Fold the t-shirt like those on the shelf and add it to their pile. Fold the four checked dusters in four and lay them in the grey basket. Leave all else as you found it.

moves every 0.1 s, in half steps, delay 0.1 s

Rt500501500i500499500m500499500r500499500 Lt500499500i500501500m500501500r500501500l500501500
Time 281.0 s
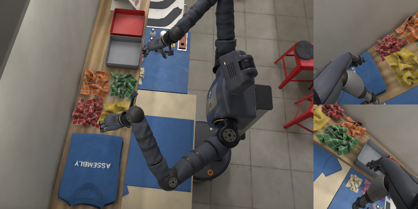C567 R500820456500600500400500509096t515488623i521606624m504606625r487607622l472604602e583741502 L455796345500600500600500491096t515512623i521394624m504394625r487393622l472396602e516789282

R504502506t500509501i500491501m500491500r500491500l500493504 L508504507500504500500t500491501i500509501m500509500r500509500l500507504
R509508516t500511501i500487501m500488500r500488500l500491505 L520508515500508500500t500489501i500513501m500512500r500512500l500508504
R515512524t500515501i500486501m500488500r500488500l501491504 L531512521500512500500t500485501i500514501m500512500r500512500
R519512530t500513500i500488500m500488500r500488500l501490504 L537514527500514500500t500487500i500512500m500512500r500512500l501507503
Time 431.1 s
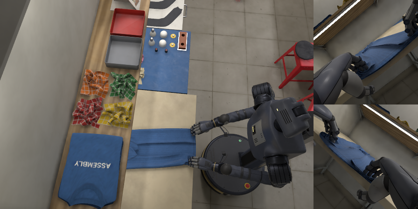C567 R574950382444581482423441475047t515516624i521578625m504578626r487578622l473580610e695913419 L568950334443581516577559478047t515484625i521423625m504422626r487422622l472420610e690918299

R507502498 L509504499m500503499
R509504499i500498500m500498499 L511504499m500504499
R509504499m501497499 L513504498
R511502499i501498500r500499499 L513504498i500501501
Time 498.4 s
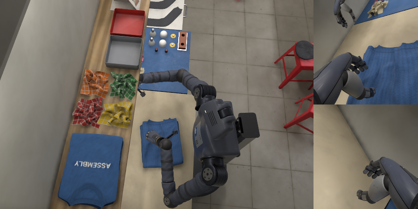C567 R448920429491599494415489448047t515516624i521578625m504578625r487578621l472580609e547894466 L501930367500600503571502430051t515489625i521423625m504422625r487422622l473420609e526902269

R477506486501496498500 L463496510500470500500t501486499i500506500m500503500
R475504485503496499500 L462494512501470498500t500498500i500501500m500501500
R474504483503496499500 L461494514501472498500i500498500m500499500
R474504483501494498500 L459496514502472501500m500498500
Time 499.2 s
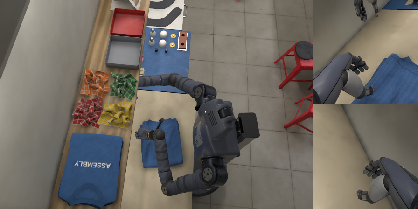C567 R437922422495600496419493442047t515516624i521578625m504578625r487578621l472580609e533894459 L484928373501600505595501469047t515484624i521423625m504422625r487422622l473420609e523904286

R474504485501496498500 L459496514502470501500
R474506483501496498500 L462496512502472501500
R475504485503496499500 L462498512502472501500
R475504485503494499500 L463498510502472501500
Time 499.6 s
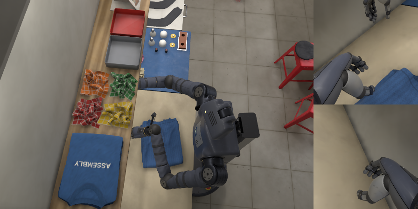C567 R431924418497600497421495439047t515516624i521578625m504578625r487578621l472580609e527893454 L475927376500600506600501491047t515484624i521423625m504422625r487422622l473420609e522904295

R477504486 L465498511500474500500e479478531
R477504486501496498500 L465498511500474500500e469468523
R479504487503496499500 L467496510502476501500e471468522
R482504485503496499500 L470498509503478499500e474470521
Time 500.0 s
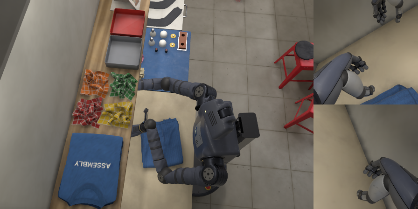C567 R426925416498600498423497436047t515516624i521578625m504578625r487578621l472580609e521891449 L466927378499600507599501511047t515484624i521423625m504422625r487422622l473420609e518899302

R483502488503496499500 L473498510502480501500e475468519
R483502488 L476498509502482501500e477468518
R484502490501498498500 L478496507502484501500e483474518
R488504492501498498500 L479498506500486500500e487480519
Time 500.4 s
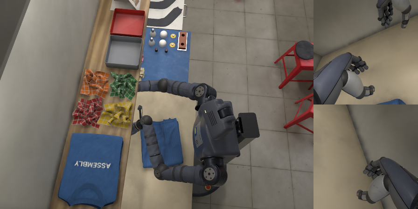C567 R422925413499600500425499434047t515516624i521578625m504578625r487578621l472580609e516889445 L460926380498600508597500526047t515484624i521423625m504422625r487422622l473420609e512892306

R490502492 L484498505500488500500e489482515
R493500496500498500500 L488498504500490500500e490482511
R497500497
L498498499
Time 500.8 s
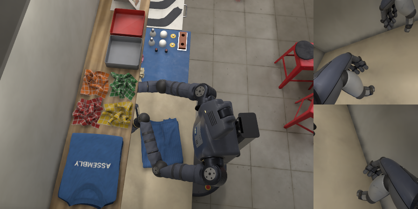C567 R420926412500600500426500433047t515516624i521578625m504578625r487578621l472580609e513888443 L457926381497600508594500534047t515484624i521423625m504422625r487422622l473420609e510888310

hold
hold
B500500501
B500500508
B500500522
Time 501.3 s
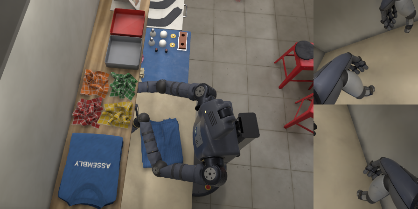C567 R420926411500600500426500433047t515516624i521578625m504578625r487578621l472580609e513888443 L457926381497600508594500534047t515484624i521423625m504422625r487422622l473420609e510888310

L501500498502498501500 B500500538
R498500493 L499500496 B500500551
B500500561
R499498496 L499500496 B500500567
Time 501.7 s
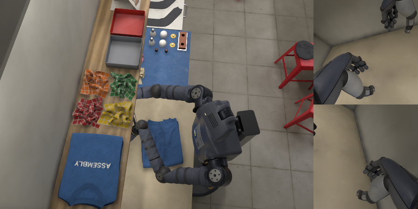C567 R414926389500600500435500424047t515516624i521578625m504578625r487578621l472580609e504888434 L454926364496600508588500547047t515484624i521423625m504422625r487422622l473420609e514888302

B500500569
B500500568
B500500563
B500500555
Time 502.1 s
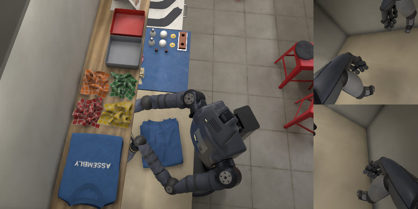C567 R410926351500600500453500412047t515516624i521578625m504578625r487578621l472580609e489888414 L455926334494600507577500564047t515484624i521423625m504422625r487422622l473420609e527888286

B500500543
R501500504 L501498504 B500500530
B500500514
R500500506 L499500504 B496500504
